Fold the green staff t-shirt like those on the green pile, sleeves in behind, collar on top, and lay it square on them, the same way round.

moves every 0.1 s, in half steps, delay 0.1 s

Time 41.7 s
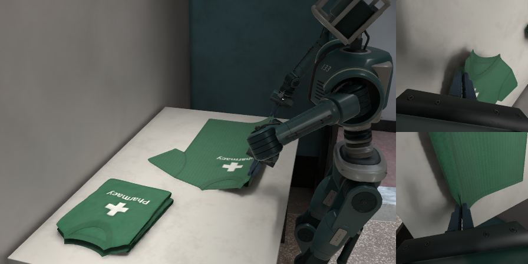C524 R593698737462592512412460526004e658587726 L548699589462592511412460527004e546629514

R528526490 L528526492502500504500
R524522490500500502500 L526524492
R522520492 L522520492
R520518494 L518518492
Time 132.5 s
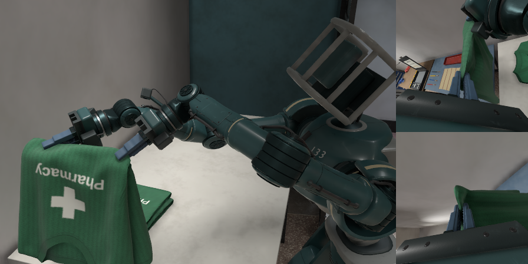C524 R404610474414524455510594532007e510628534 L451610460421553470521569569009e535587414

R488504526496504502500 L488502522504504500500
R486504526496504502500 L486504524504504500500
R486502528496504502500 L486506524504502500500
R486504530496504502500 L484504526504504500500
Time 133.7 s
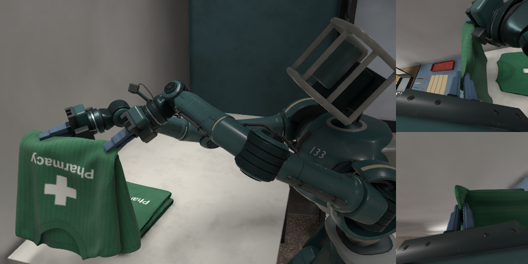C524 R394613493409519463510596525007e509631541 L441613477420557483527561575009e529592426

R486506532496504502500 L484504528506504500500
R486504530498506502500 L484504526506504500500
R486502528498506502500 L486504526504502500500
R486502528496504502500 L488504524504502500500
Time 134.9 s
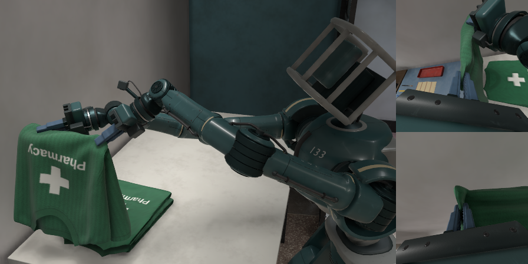C524 R387616510406514469508598520007e508630545 L432616490419559493532553578009e525596439

R498498502 L500500502
hold
hold
hold
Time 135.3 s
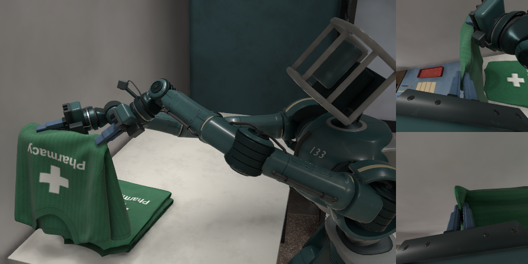C524 R386616510406514469508598519007e508629545 L432616491419559493532553578009e525597440

hold
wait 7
R500502498 L500500498
R502504498 L500502498
R502506496 L502506496
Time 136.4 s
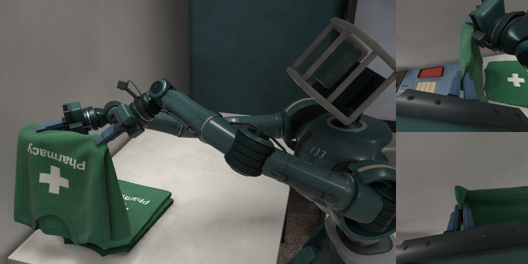C524 R386616510406514470508598519007e508630545 L432616491419559493532553578009e525597439

R502510496 L502510496
R502514494 L502514494
R502516494 L504518494
R504518494 L504522494
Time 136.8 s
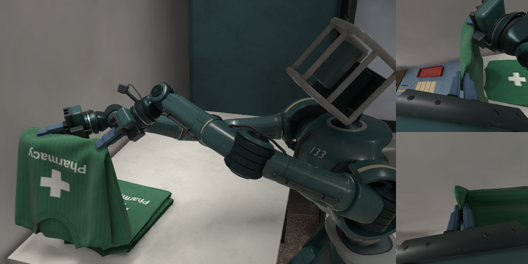C524 R387619509406514470508598519007e508632545 L432618490419559493532553578009e524597438

R504524494 L504524496
R504530498 L504526498
R504532500 L506530500
R506532504 L506532504
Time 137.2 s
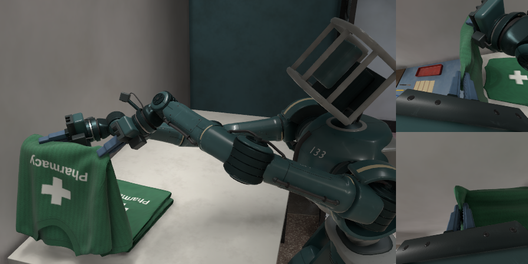C524 R388625508406514470508598519007e509639546 L434625489419559493532553578009e524599434

R506530506e502528518 L506532506
R506528508 L506530508502500498500
R508524510502498500500 L508526512
R510524516504498498500 L510522518502500500500
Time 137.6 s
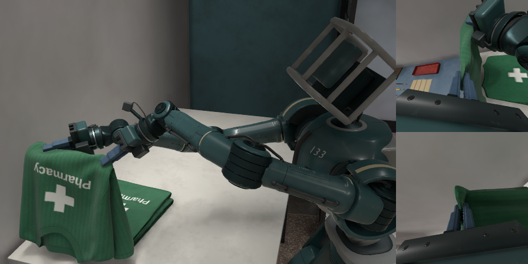C524 R389631510406514469508598520007e509645550 L435632491420559494532552579009e523601434

R510520524504500498500 L512518524
R510518530 L512518528502500500500
R512518530504500498500 L512518530502502498500
R512520528 L512518530
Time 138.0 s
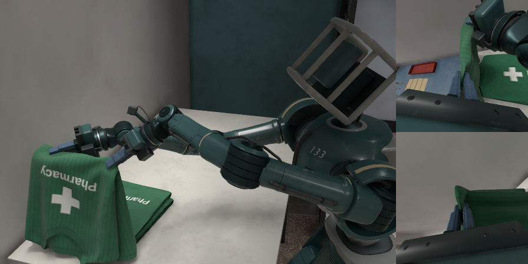C524 R391635515406516470509597522007e510649554 L437635496420559494533551579009e522602436

R512518528504500498500 L512518528502500500500
R510520526 L512520526504500500500
R510518526504500500500 L512520526
R510522524504498498500 L510520526
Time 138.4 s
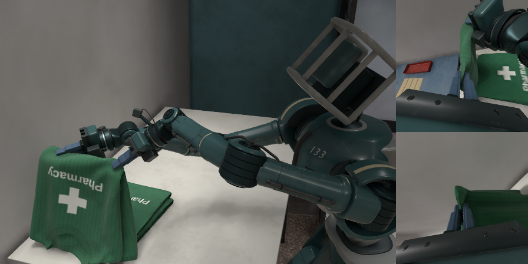C524 R394640522406519471511596526007e513655561 L440640503420560496533550580009e521605441

R510520526504498498500 L510520526502500500500
R510522526504500498500 L510520524
R510520524 L512520526502500500500
R510520524502500498500 L510520526502500498500
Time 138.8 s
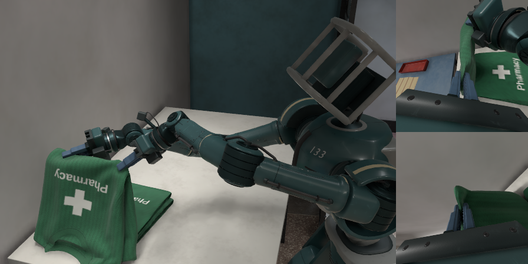C524 R396645527407521471512595529007e515659567 L442645509420560497533549581009e521607445

R510520526504500498500 L510520524502500498500
R510522526506500498500 L510522524502500500500
R510522524 L510522524502500500500
R508520524504500498500 L510520526502502500500
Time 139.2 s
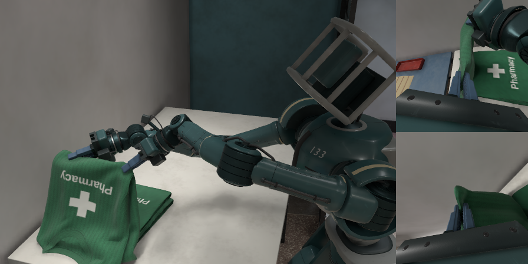C524 R398649532407523471513594532007e516661570 L444649514420561497533548581009e521608448

R508522526 L510520524502502500500
R510522524504498498500 L510522524502500500500
R510522524e512506528 L510522524504500500500
R510522524504500498500 L510522524
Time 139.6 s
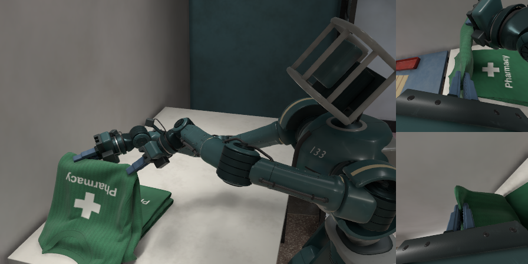C524 R400654538408525471514593535007e519663575 L445654519420561499534546582009e521611452

R508522524504500498500 L510522524502500498500
R508520522504500498500 L508518522
R508518518 L508518520502500500500
R508516516502500500500 L508516516
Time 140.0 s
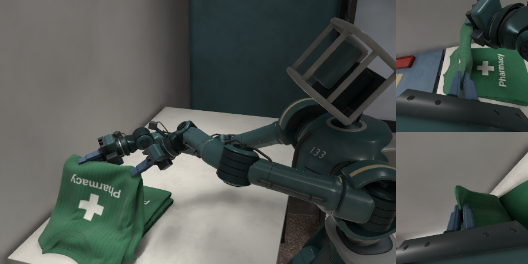C524 R402659543408527472516591537007e522665580 L448659525421561500534544583009e521614457

R506514514502500500500 L506514514
R504512512502500498500 L504510510
R502508508 L504508508
R502504506502500500500 L504504506
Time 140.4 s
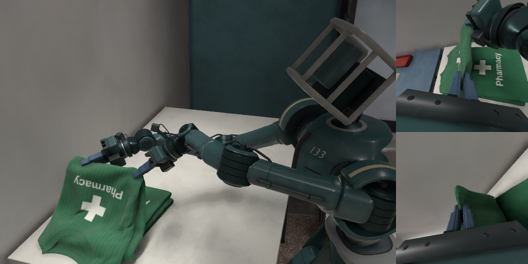C524 R403661546408528472516591538007e523666582 L448661527421561500534544583009e521616459

R502502504 L502502504
L500500502502500500500
R500500500 L500500500
hold
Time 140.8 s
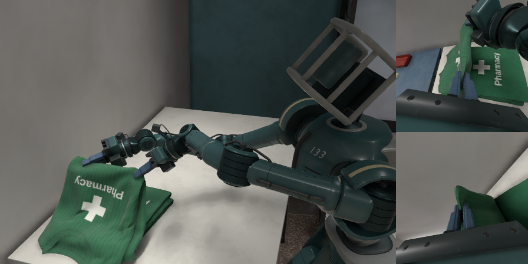C524 R403662546408528472516591539007e523666583 L449662528421561500534544583009e521616460

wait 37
R498500496 L500500496 B500499499
R498500490 L498500490 B499497498
R498500484500498500500 L498500486 B499495498
R496500478 L498500480500498500500 B499494497
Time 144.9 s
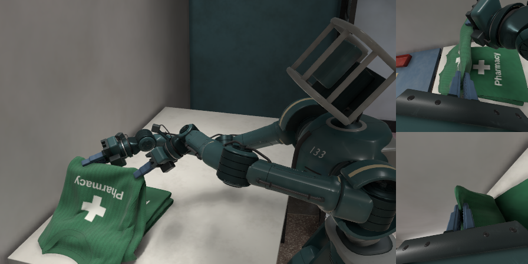C524 R403662546408528473516591539007e523666583 L449662528421561501534544583009e521616459

R494500472 L496500474 B499493496
R495500466500498500500 L494500470500498500500 B498491495
R495500462 L495498466 B498489494
R495500458500498500500 L497500464500496500500 B498488493
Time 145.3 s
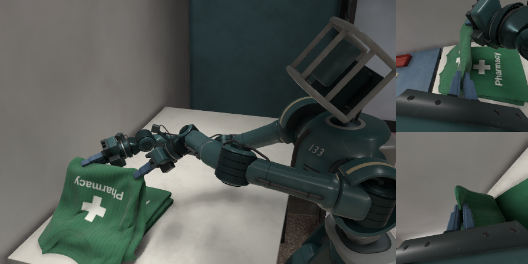C524 R403662546408528472516591539007e523666583 L449662527421561501534544583009e520614459

R493500454500496500500 L495500458 B497487492
R493498450 L493500454500496498500 B497487492
R493498448500496500500 L495500454 B497486492
R491500446 L493500450500496500500 B497485492
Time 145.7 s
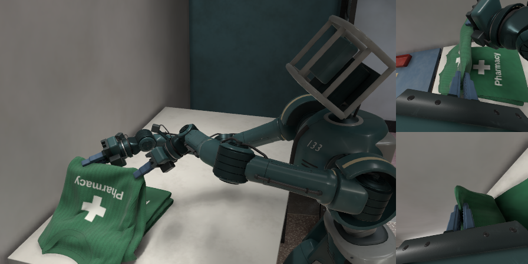C524 R403662546408528472516591539007e523666584 L449662527421561501534543583009e519613459

R491500446500496500500e486488468 L493500450 B497484491
R493498444e486486468 L495500450500496500500e499500456 B497484491
R493500444500496500500 L495500448500496500500e499500458 B497484491
R491500442 L493500448500496500500e501498458 B497485491
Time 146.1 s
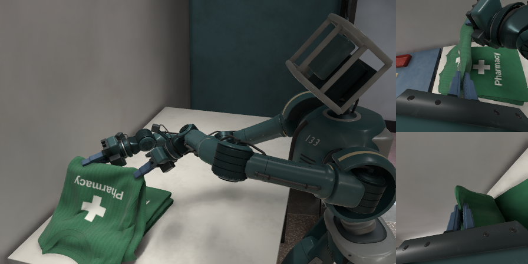C524 R403662546408528472516591539007e523663585 L449662527421561501534543583009e518612459

R491500446500496500500 L493498450500496500500 B497485491
R493498446 L495500452 B497485491
R493498450500498500500 L495500456500496500500 B497486492
R493500452500498500500 L493500458 B497487492
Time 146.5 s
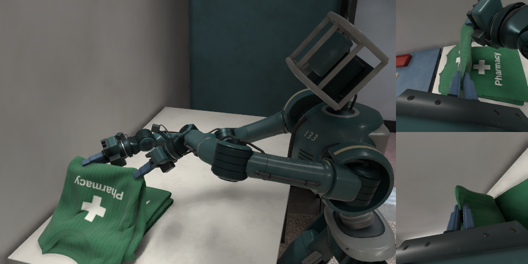C524 R403662546408528472516591539007e523661586 L449662527421561501535543583009e518612459

R493500456500496500500 L493500458 B497488493
R495498460 L497500464500498500500 B498489494
R495500464 L496500470 B498490494
R494500470500498500500 L496500474500498500500 B499491495
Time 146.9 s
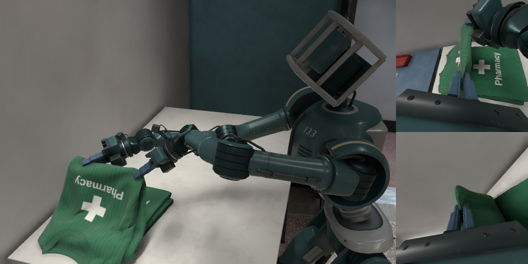C524 R403662546408528472516591539007e524657585 L449662528421561501535544583009e519611459

R496498476 L496500478 B499493496
R496500482 L496500482500498500500 B499495497
R498500488 L498500488 B499496498
R500498494 L500498494
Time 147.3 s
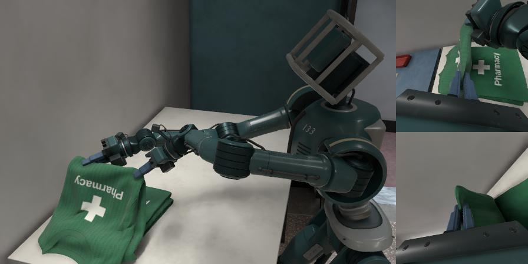C524 R403662547408529473517591539007e525655585 L449662528421561501535544583009e519611460

R500500498 L500500498
hold
hold
hold
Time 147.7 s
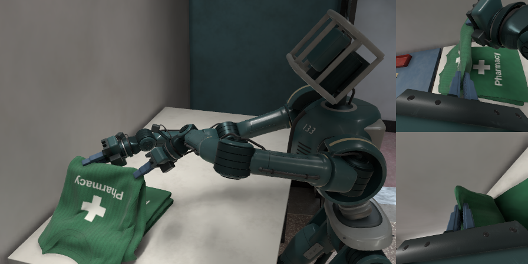C524 R403662546408529473517591539007e525655585 L449662528421561501534544583009e519611460

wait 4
R502502502 L502502502
R502504506 L502504506
R502508510502500500500 L504508510
R504508512 L504510512498500500500
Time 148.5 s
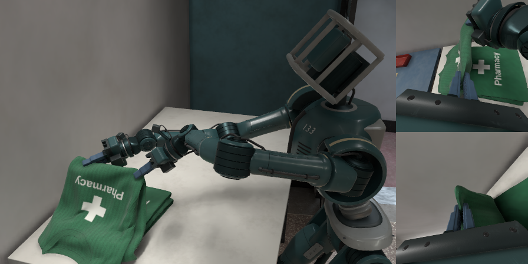C524 R403663547408529473517591539007e525655586 L449662528421561501535544583009e519611460

R506512514502498498500 L504512512
R506516518 L506514516498500502500
R506518518504500498500 L508516520
R506518520504500498500 L508518522498500500500
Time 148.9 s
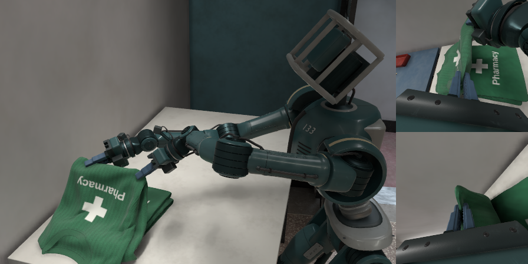C524 R405665550409530472517590540007e526658589 L450665531421561500534545582009e518612463

R508518522504498498500 L508518522496500500500
R508520522 L508518522
R508520524504500498500 L510520524498500502500
R508520522 L510520522498498502500
